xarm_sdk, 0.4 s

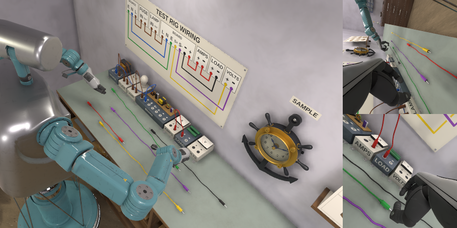R 512 -394 49, 6 -1 -100, 100 -5 6, 9, tips 18 30 106, 18 64 107, 6 44 74. L 434 154 137, 56 0 -83, 0 100 0, 16, tips 15 -25 124, 16 -69 125, 6 -43 74. Base. Camera -82 -793 1136, 52 44 -73, 74 -65 13
right.set_servo_cartesian([512.0, -393.6, 49.2, 176.3, 0.1, 87.3])
right.set_gripper_position(83)
right.move_thumb(17.5, 29.6, 106.2)
right.move_index(17.6, 64.3, 107.4)
right.move_middle(6.4, 43.7, 73.9)
left.set_servo_cartesian([434.0, 153.9, 136.7, 179.7, 33.9, 179.8])
left.set_gripper_position(145)
left.move_thumb(14.9, -24.8, 124.3)
left.move_index(15.6, -69.0, 125.1)
left.move_middle(6.4, -43.2, 74.1)
base.move(0.0, 0.0, 0.0)

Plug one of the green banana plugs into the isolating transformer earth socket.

right.set_servo_cartesian([510.8, -394.1, 15.9, 176.3, 0.1, 86.8])
right.set_gripper_position(86)
right.move_thumb(17.6, 29.3, 106.3)
right.move_index(17.1, 64.4, 107.4)
right.move_middle(6.4, 43.7, 73.6)
left.set_servo_cartesian([434.2, 153.8, 136.6, 179.7, 33.9, 179.8])
left.set_gripper_position(146)
left.move_thumb(15.1, -24.9, 124.3)
left.move_index(16.1, -69.6, 125.1)
left.move_middle(6.4, -43.4, 73.7)
base.move(-0.1, 0.0, 0.0)
